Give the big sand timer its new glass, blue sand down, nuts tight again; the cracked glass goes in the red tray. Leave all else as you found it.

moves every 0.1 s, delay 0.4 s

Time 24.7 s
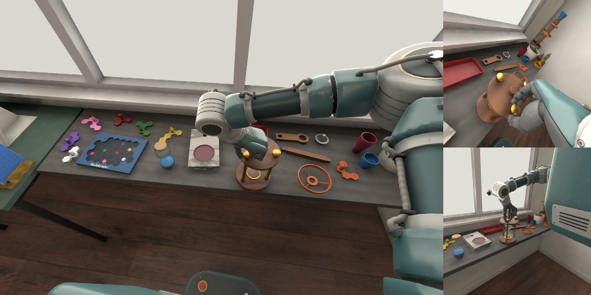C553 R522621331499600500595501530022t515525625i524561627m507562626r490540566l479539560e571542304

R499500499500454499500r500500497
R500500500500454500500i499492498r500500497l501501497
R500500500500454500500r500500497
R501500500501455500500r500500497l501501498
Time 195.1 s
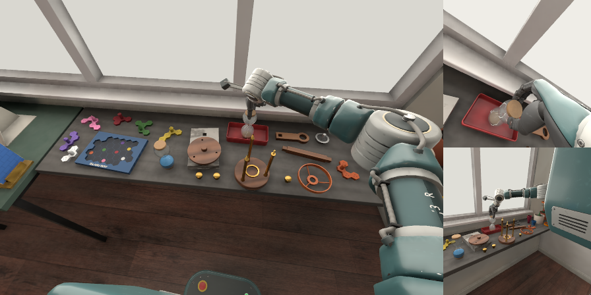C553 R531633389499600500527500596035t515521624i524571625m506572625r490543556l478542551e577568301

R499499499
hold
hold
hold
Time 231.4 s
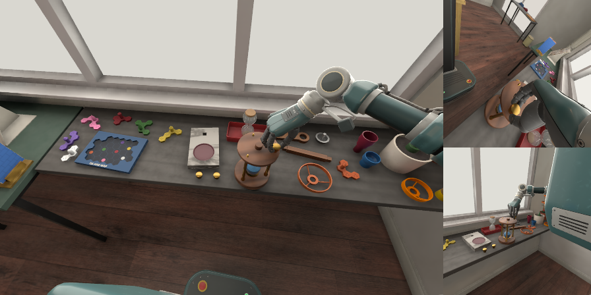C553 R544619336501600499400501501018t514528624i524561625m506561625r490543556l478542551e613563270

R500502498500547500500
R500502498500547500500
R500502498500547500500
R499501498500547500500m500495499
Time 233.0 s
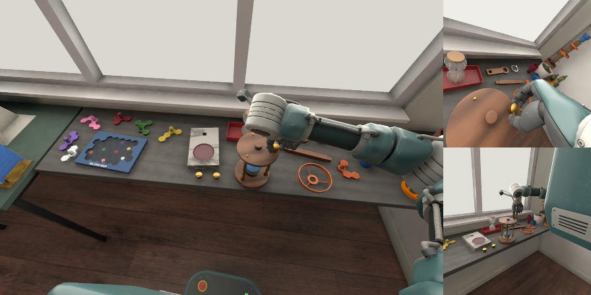C553 R544619336499600501594501534018t515527624i524561625m506560625r490543556l478542551e593565292

R498500499500509500500
hold
R498500499500500500500
hold
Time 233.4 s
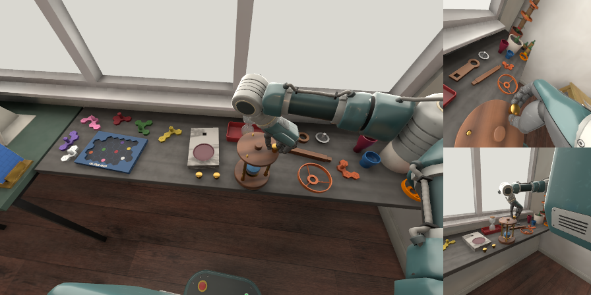C553 R544619336500600501598500479018t515527624i523561625m506560625r490543556l478542551e585556298

hold
R498501499500499500500t501506499i499495499m500498499
R499501499500498500500t500501500i500499500m500499500
R499500499500496500500t500499500i500501500m500501500
R499501499500492500500t500499500i500501500m500502500
R499501499500482500500t500498500i500502500m500502500e504482497
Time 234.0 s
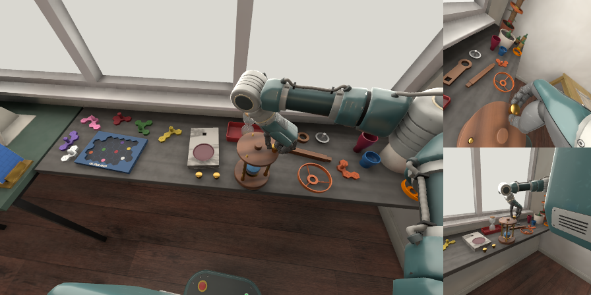C553 R544619336500600501597500475019t515527624i524561625m506560625r490543556l478542551e585556298

R499500500500471500500t500497500i500502500m500503500
R499498500501461500500t500496500i500507500m500507500r500498502l500499501
R500499499501453499500t500499500i500506500r500499504l501498505e523486483
R500498499501450499500t500501500l500499504
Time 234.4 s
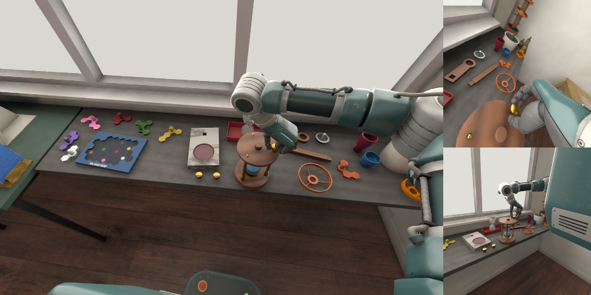C553 R544620336500600500599500489023t515525624i524563626m506562625r490543556l478542551e586552297

R499499499500449499500r500499506l500499503e531488473
R499499500500449499500l500500502
R499499500500449500500r500499505e535495463
R500499500500450500500r500500502l501500502
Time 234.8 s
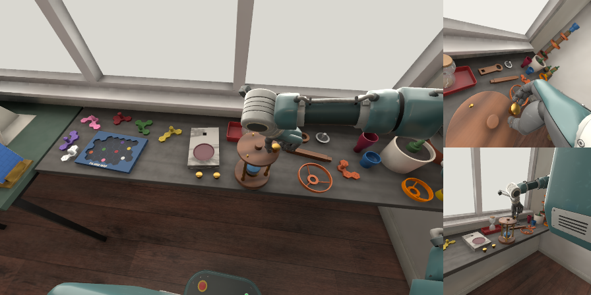C553 R544619336500600501585500553031t515523624i524569626m506569625r490541560l478540555e595546291

R500499500501450500500r500500502e528498462
R499498500501453500500l500500502
R499498500500456500500l500500502
R499499500500461500500e507491485
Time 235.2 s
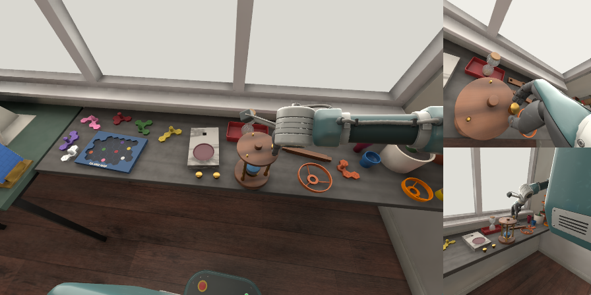C553 R544619336500600499524501597031t515524624i524570626m506569625r490540565l478540557e608543276

R499499501500468501500
R499498501500472501500
R500498501501472500500e502504498
R500499500501471499500
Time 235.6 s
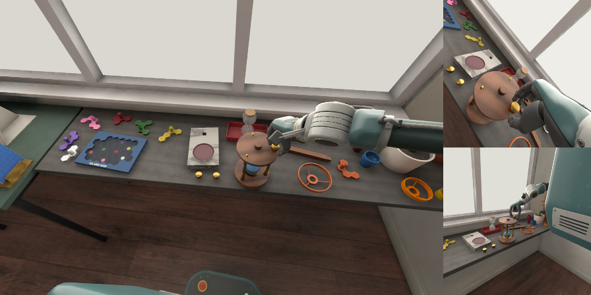C553 R544619336500600499459501591031t515524624i524570626m506569625r490540566l478539559e614540266

R499500499500470499500
R498499499500470500500
R498499499500465500500
R498500499501457500500
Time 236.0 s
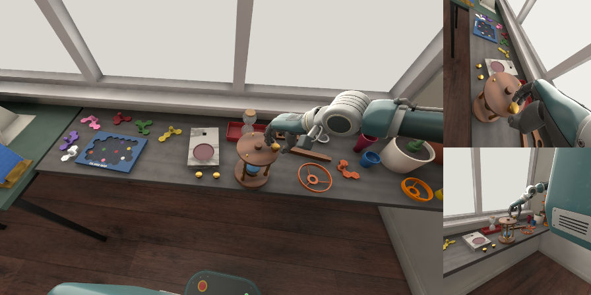C553 R544619336500600499425501566031t515524624i524570626m506569625r490540566l478539559e615541265

R497500499501452500500e482517529
R497499499500450499500
R497498499500449499500e471507536
R498500498501448499500
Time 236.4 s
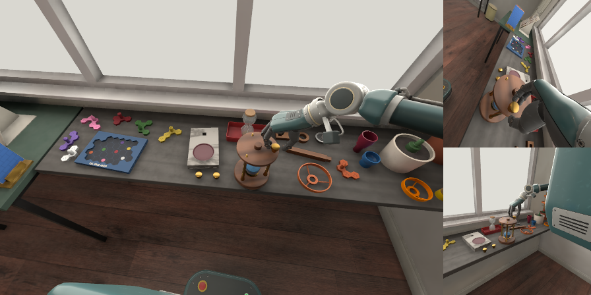C553 R544619336500600499402500518031t515524624i524570626m506569625r490540566l478539559e613550271

R499500498501448499500e467500532
R499500499501449498500
R499499499500455498500
R499500499500466498500e477499517
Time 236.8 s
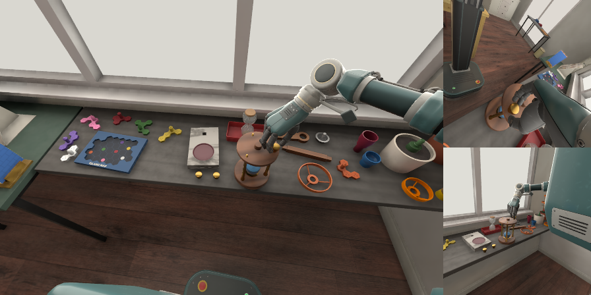C553 R544618336500600500416500445031t515524624i524570626m506569625r490540566l478539559e602553285

R500500499501479499500
hold
R499500499500498499500
hold
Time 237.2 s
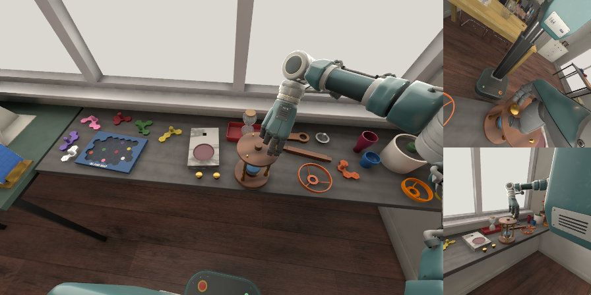C553 R544619335500600499467499406031t515524624i524570626m506569625r490540566l478539559e590554294

hold
R499500499500501500500t500505500i500494500m500495500
R499500499500503500500
R499500499500510500500t500505500i500494500m500495500
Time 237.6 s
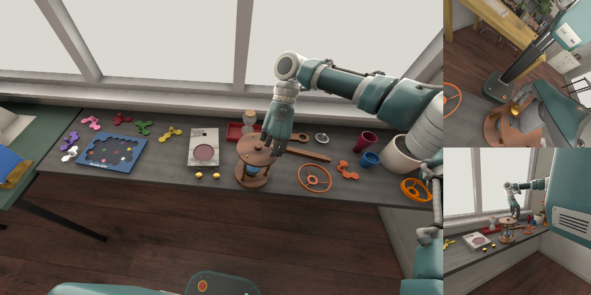C553 R544619336500600500475500403031t515524624i524570626m506569625r490540566l478539559e589553296

R499499499500519500500t500505500i500493500m500495500
R499499499500530500500t500499500i500498500m500495500
R500500500500540500500t501502499i499497499m500499499
R500501500500545501500t502507498i499496498m500498498r500500499l501500499
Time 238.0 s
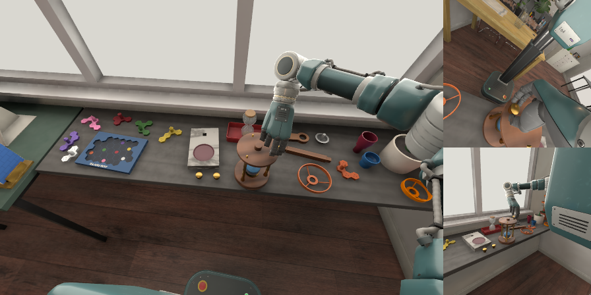C553 R544619336500600500468500405022t515528625i524564626m506565626r490540566l478539559e590554295

R500501500500547501500t502512497i499494498m500495497r500500497l501500497
R500501500500548501500t502512497i499493498m500494498
R500501500500548500500r500500497l501500497
R500501500500547500500m500494498r500500497
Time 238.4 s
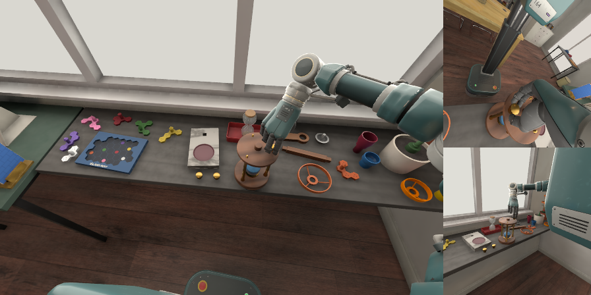C553 R544620336501600499423500436020t514529624i524563626m506564625r490540566l479539559e600556287

R501501500501547500500i498492498r500500497l500500498
R501501500501547500500r500500497l500500498
R501502500501547500500
R501502500502545500500t501510498r500501497l500501498
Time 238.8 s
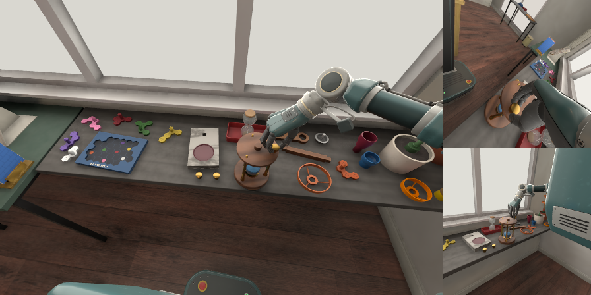C553 R544620336501600498400501502018t514530624i525563626m506564625r490540562l479540556e611556273

R502502500503543498500
R501503499501545498500
R500502499499551502500r500501498l500501499
R500502499499553503500
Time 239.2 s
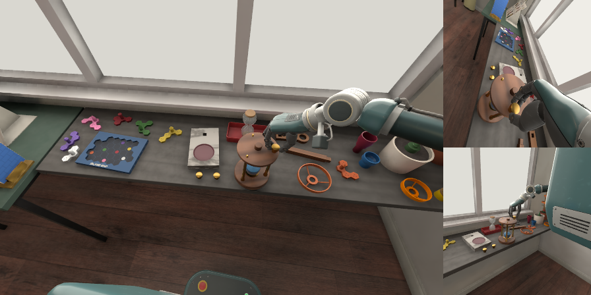C552 R544620336500600500424500565018t515530624i524563626m506563625r490540559l479540553e617551264

R500502500500550501500
R500502500500548499500r499501499l500501499
R500502499500548499500
R500502499499548499500
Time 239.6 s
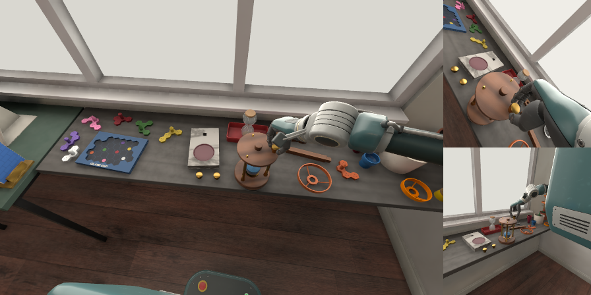C553 R544620336498600499486501599018t515530624i524563626m506563625r490541557l478541552e616553267

R500502499499548499500
R500501499499548499500
R500501498499548499500
R500502498499548499500
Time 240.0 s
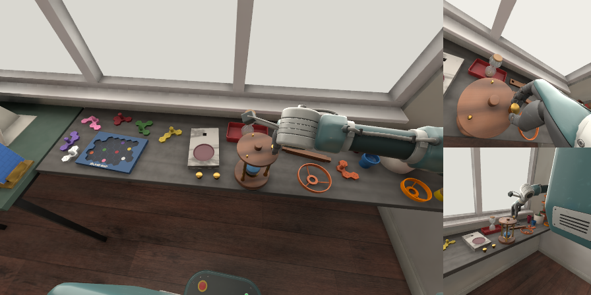C553 R544620336498600501546501589018t515529625i524562626m506563625r490542556l478542551e609556277

R499501498499547499500
R499501498499544499500
R499501498499535499500
R499500498499523499500
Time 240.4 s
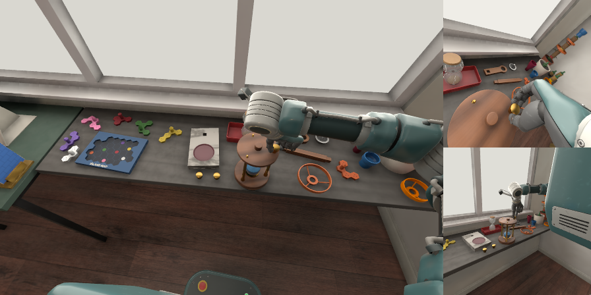C553 R544619336498600501596501528018t514528625i524562626m506562625r490542556l478542551e593564292

R499500498499511500500
hold
hold
R499500499500498499500t501507498i499497499m500498499r500501500
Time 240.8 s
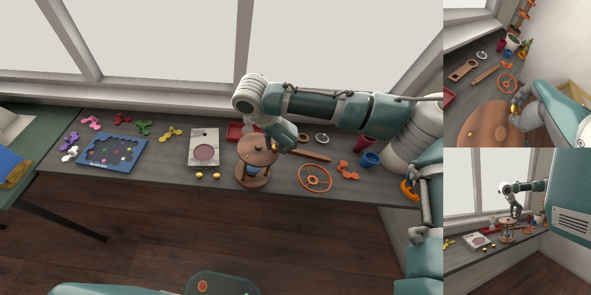C553 R544620336500600501597500477018t514529625i524562626m506562625r490542556l478542551e586556298

R499500499500497499500t500501500i500499500m500499500r500501500
R499500499500496499500t500499500i500501500m500501500r500499500
R499500499500492500500t500499500i500501500m500502500r500499500
R499501499500482500500t500498500i500502500m500503500
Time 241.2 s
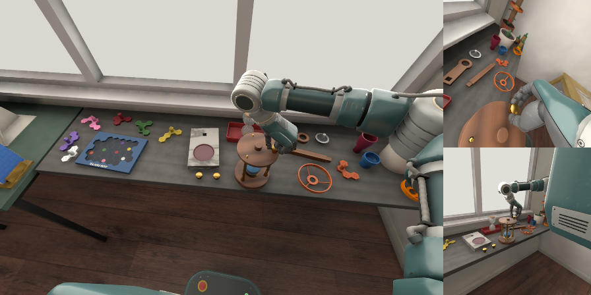C553 R544620336500600501597501475019t515528625i524562626m506562625r490542556l478542551e585556298

R499500500500471499500t500498500i500503500m500503500e507479495
R499499500500461499500t500496500i500507500m500504500r500499502l500498502
R499498499500453499500t500497500i500505500r500499506l500499503e521482484
R500499499500450500500t500499499m500503500l500499504
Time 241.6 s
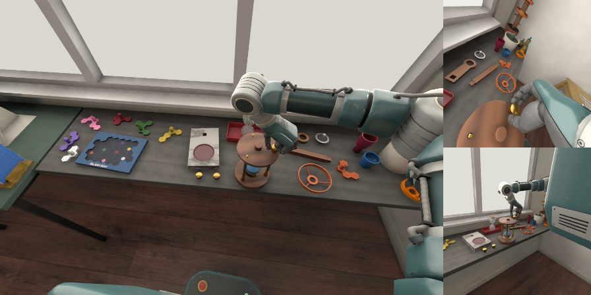C553 R544620336500600501599501489023t515526625i524564626m506564625r490542556l478542551e587555297

R500499500501450500500e530487473
R500499500501449500500t500501500r500500502l501498504
R499499499500449499500r500500502
R499499499500449499500r500500502l501499503e531498463
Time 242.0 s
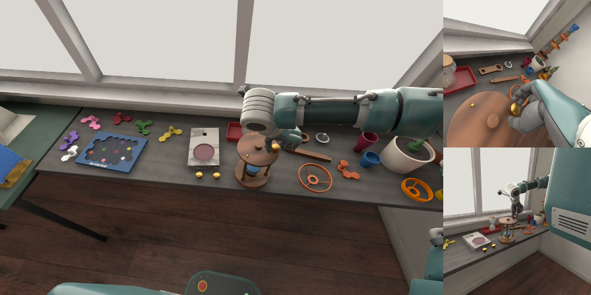C553 R544619336499600500585500553031t515523625i524569626m506569625r490540561l478541554e595546291

R499499500501450500500r500500502
R499499500501453501500r500500502l500500502e522497467
R500499500500456500500r500500502
R500498501500461500500
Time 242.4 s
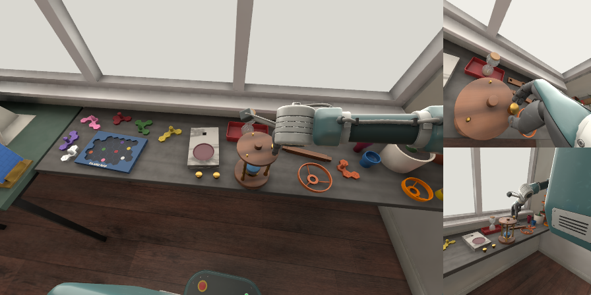C553 R544619336500600499524501597031t515524625i524569626m506570625r490540564l478539558e608543276

R499498501501468501500
R499499501501472500500e500492497
R500499500500472500500e500501500
R499499501500471500500e504516499
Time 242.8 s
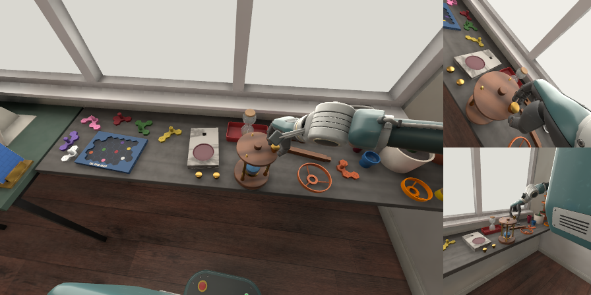C553 R544619336500600499459501591031t515524625i524569626m506570625r490540566l478539560e614541266

R499500499501470500500
R498499499501470500500
R498499499500465499500
R497500499500457499500e488516522
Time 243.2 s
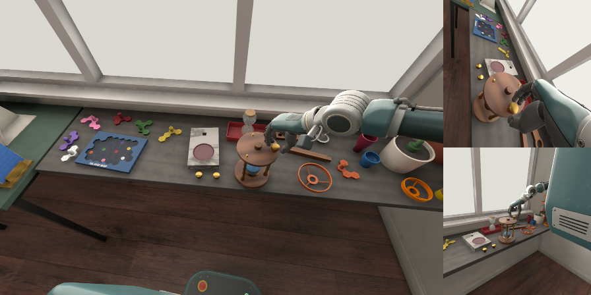C553 R544619336500600499425501566031t515524625i524569626m506570625r490540566l478539560e615542265

R497500499500452500500
R497499499501449500500
R498499498501449499500e472508535
R498500498501449499500
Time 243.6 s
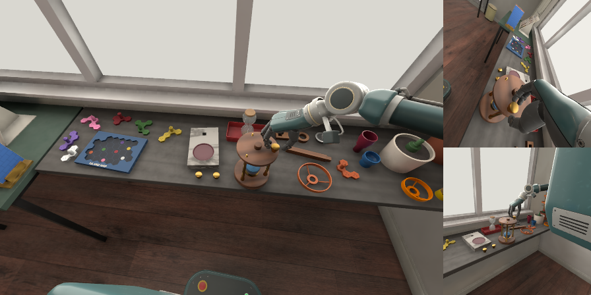C553 R544619336500600499402501518031t515524625i524569626m506570625r490540566l478539560e613550271

R498500498500449499500e466501533
R499500498500449498500
R499499499501455498500e469497525
R499500499501466498500
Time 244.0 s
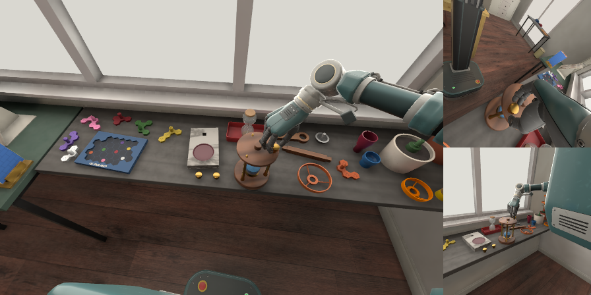C553 R543619336500600500416500445031t515524625i524569626m506570625r490540566l478539560e602554285

R500500499501479498500
R500500499500491499500
hold
hold
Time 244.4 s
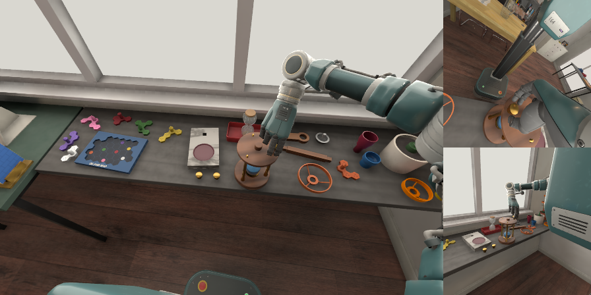C553 R544619336500600500466500406031t515524625i524569626m506570625r490540566l478539560e590553294

hold
Rt500506500i499493499m500495500
R499499499500503500500
R499499499500510500500t500506500i500493500m500495500
R499500499500519500500t500501500i500499500m500495500
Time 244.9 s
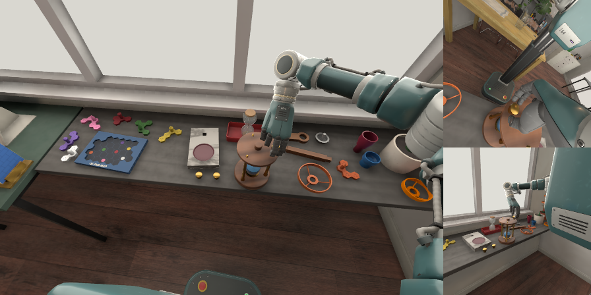C553 R544619336500600500474500403031t515524625i524569626m506570625r490540566l478539560e589553296

R499500499500530500500t501500500m500495500
R500501500500540500500t501503499i499497499m500499500
R500501500500545501500t502508498i499495499m500499499r500500499l501500499
R500501500500547501500t502512497i499493499m500497498r500500497l501500497
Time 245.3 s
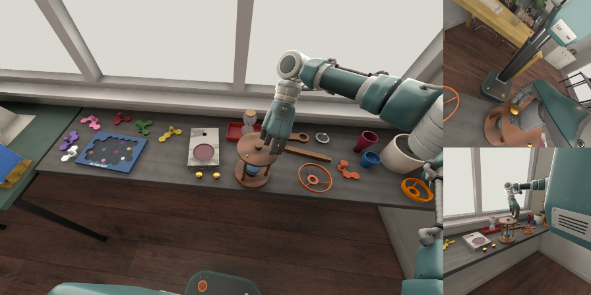C553 R544619336501600499460500408021t514528625i524564626m506564625r490540566l478539560e591554294

R500501500500547501500t502513497i499492498m500494498
R500501500500547500500r500500497l501500497
R500501499500548500500m499494498r500500497l501501497
R501501500501548500500
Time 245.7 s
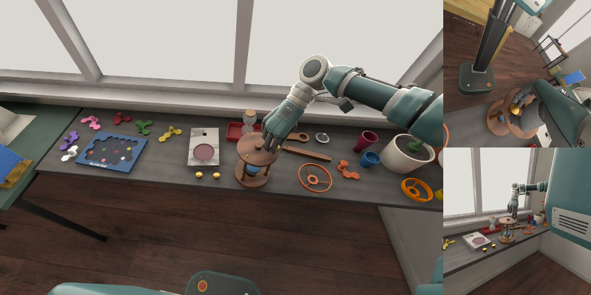C553 R544619336501600499413500451019t514529624i524564626m506564625r490540565l479539559e603556284

R501501500501547500500r500500497l500500498
R501502500500547500500l500500498
R501502499502545500500i498491498r500501497l500500498
R501502499503542498500
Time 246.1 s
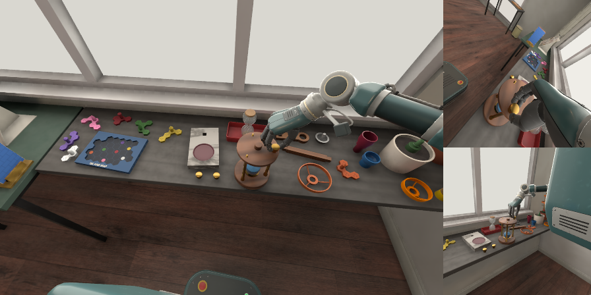C553 R544619336501600499402501520018t514530624i524564626m506563625r490540561l479540555e614555270

R501502499501544498500t501511497i498491497r500501498l500501498
R499502499499550501500
R499502500499552502500
R500502500500550501500t501511497r500501499l500501499
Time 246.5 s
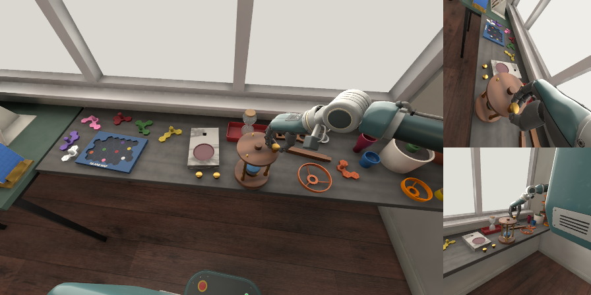C552 R544619336501600500435500576018t515531624i524564626m506563625r490541558l479540553e617550264

R500502499500548499500
R500502499500548499500
R500501499500548499500
R500501499499548499500
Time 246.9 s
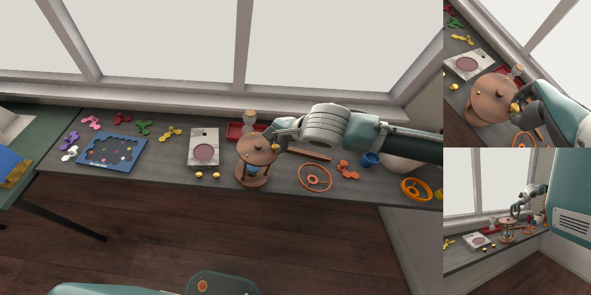C553 R543619336498600499504501600018t514530624i524563625m506562625r490542557l478541551e614553270

R500501499499548499500
R499501499499548499500t502513497m501497499r499501499
R499501499499547499500
R499501499499547499500
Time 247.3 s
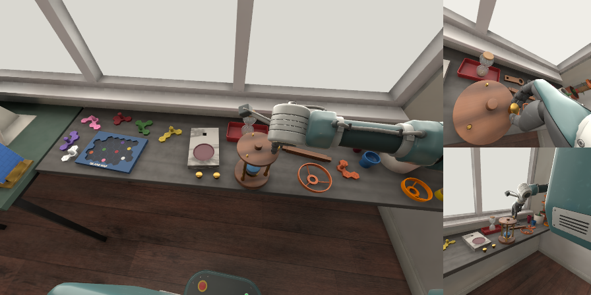C553 R544619336498600501561501579018t514529624i524563625m506562625r490542556l478542551e606556281

R499500499499544499500i499494499
R499500499499535499500
R500500499499523499500
R500500499499511500500
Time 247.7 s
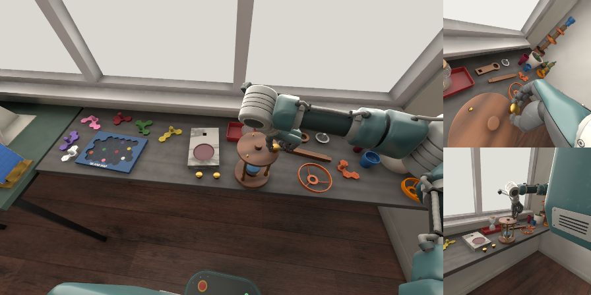C553 R544619336499600501599501511018t513529624i524562625m507562625r490543556l478542550e590561295

Rt505513497m499496498
hold
R499500499500500499500
hold
